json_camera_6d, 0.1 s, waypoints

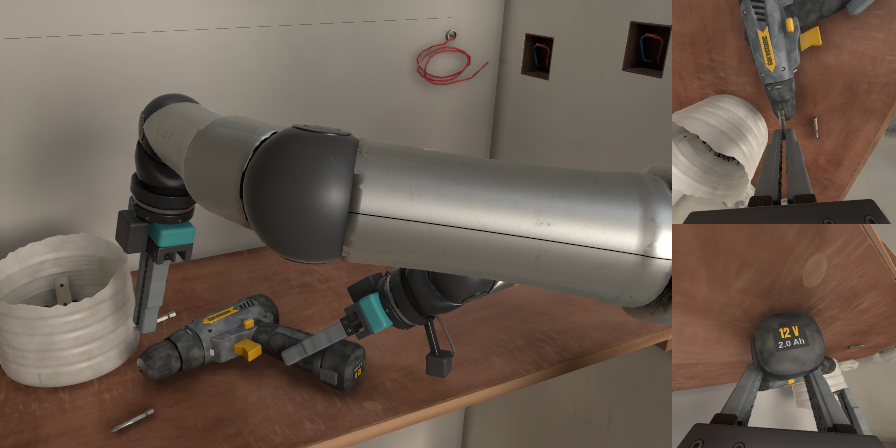R -37 154 798, -75 46 47, -50 7 -86, 45. L -215 106 734, -25 87 42, 60 48 -64, 4. Camera 1251, 0 -92 -39
{"right": {"position": [-0.037, 0.154, 0.798], "rotation": [0.430, 0.884, -0.183, -0.502, 0.065, -0.862], "gripper": 0.045}, "left": {"position": [-0.215, 0.106, 0.734], "rotation": [0.759, -0.091, 0.645, 0.600, 0.484, -0.637], "gripper": 0.004}}

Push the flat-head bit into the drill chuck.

{"right": {"position": [-0.038, 0.154, 0.798], "rotation": [0.434, 0.881, -0.187, -0.502, 0.064, -0.863], "gripper": 0.036}, "left": {"position": [-0.259, 0.144, 0.711], "rotation": [0.681, -0.117, 0.723, 0.677, 0.476, -0.561], "gripper": 0.000}}
